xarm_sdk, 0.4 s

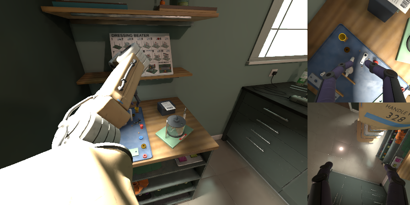R 255 -202 426, 0 0 -100, 0 100 0, 126, tips 0 -74 146, 0 74 147. L 268 720 154, 16 8 -98, 47 -89 0, 28, tips 0 23 146, 0 -22 146. Base. Head 61 31. Camera 62 81 567, 42 75 -52, 87 -49 0
right.set_servo_cartesian([255.0, -202.2, 426.4, 180.0, -0.1, 180.0])
right.set_gripper_position(850)
right.move_thumb(0.0, -74.4, 146.1)
right.move_index(0.0, 73.7, 146.7)
left.set_servo_cartesian([267.9, 720.3, 154.0, 179.9, -10.6, 27.8])
left.set_gripper_position(187)
left.move_thumb(0.0, 22.6, 146.0)
left.move_index(0.0, -21.8, 146.4)
base.move(0.0, 0.0, 0.0)
head.move(60.7, 31.1)

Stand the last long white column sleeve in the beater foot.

right.set_servo_cartesian([255.1, -202.2, 426.3, 180.0, -0.1, 180.0])
right.move_index(0.0, 73.6, 146.8)
left.set_servo_cartesian([239.7, 742.8, 139.2, 180.0, -9.8, 27.7])
left.set_gripper_position(185)
left.move_thumb(0.0, 22.7, 146.0)
left.move_index(0.0, -21.5, 146.3)
base.move(0.1, -0.1, 0.0)
head.move(60.8, 30.9)
